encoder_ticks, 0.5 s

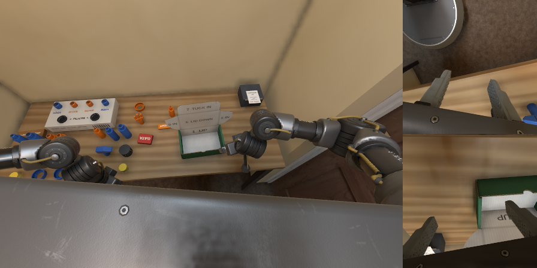R joints 52 25 -88 111 -72 -58 140, 427 -116 146, 37 11 -92, -37 93 -4, 110. L joints 32 66 -82 129 -59 -42 117, 226 349 132, 0 -7 -100, 34 94 -7, 60. Torso joints 917. Base. Head 4 62. Camera 115 4 833, 47 3 -88, 7 -100 0
2635,2333,1044,3306,1224,1386,3644,110,2416,2803,1113,3516,1380,1573,3378,60,917,0,0,2048,2094,2754

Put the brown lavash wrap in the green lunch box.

2635,2330,1044,3304,1221,1385,3648,110,2412,2805,1113,3514,1387,1573,3371,60,917,0,0,2168,2093,2754
